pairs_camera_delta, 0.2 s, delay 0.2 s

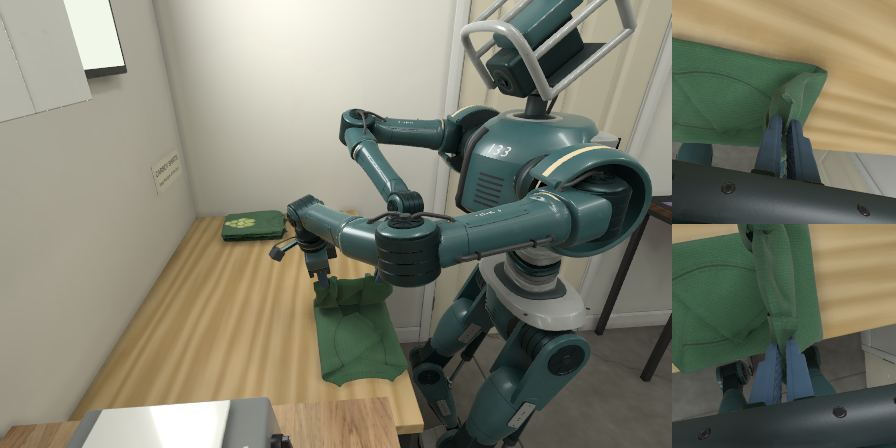R 107 126 893, -19 78 59, -13 -62 78, 7. L -30 135 882, 16 76 63, -15 -61 78, 7. Base. Camera 1458, -2 -90 -44

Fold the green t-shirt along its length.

R: position x=+0 y=+0 z=+0 grip=-1 | L: position x=+0 y=+0 z=+1 grip=-2 | base forward=-2 left=+39 turn_left=+0.0
